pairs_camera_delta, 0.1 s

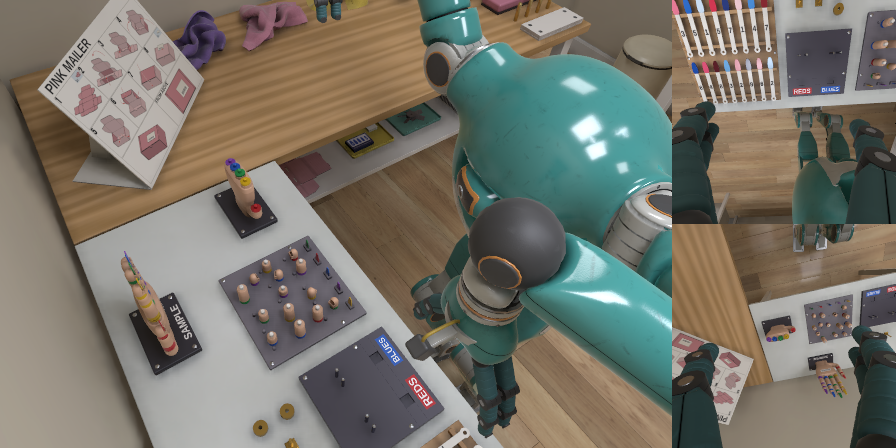R -40 -364 771, -3 66 75, 41 70 -59, 126, tips 0 -75 146, 12 74 147, -12 74 147. L 139 160 574, -1 62 79, -44 -71 55, 126, tips 0 75 145, 12 -74 147, -12 -74 147. Base. Camera 851, 1 -62 -79

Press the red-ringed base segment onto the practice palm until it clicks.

R: position x=-10 y=-9 z=+17 rotation rx=-3.0 ry=+1.0 rz=+1.8 | L: position x=+0 y=+0 z=+0 | base forward=+0 left=+0 turn_left=+0.0
